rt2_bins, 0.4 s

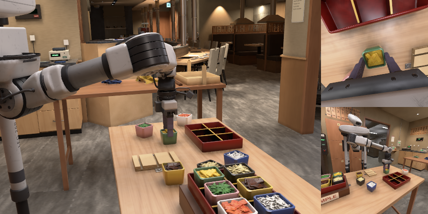R 628 301 46, 1 0 -100, 22 -98 1, 56. Base. Camera 631 -796 405, -3 97 -24, 100 2 -3

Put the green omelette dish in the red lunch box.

0 137 134 161 128 128 128 136 128 128 128
